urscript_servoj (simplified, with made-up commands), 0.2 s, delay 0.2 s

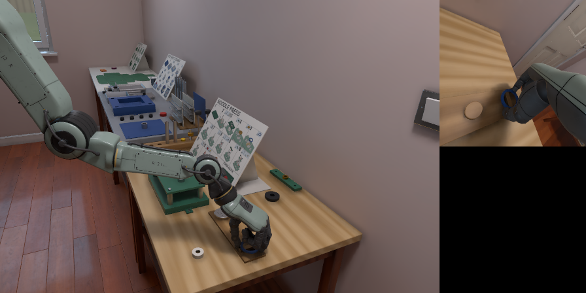R joints 35 19 61 -16 -46 27, 579 -375 787, 0 0 -100, 58 -81 0, 29, tips 20 24 148, 19 91 150, 8 52 86, -13 48 76. Torso joints 765. Base. Camera 80 -871 1397, 56 72 -40, 80 -60 3
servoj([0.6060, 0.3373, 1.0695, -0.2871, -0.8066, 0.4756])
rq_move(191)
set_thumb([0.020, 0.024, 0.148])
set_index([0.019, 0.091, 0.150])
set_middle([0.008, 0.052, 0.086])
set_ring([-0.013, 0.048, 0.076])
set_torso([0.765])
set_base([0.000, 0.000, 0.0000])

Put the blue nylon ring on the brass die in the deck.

servoj([0.5843, 0.2837, 1.2260, -0.2445, -0.9046, 0.4214])
rq_move(224)
set_thumb([0.020, 0.034, 0.147])
set_index([0.020, 0.079, 0.149])
set_middle([0.008, 0.052, 0.080])
set_ring([-0.013, 0.049, 0.071])
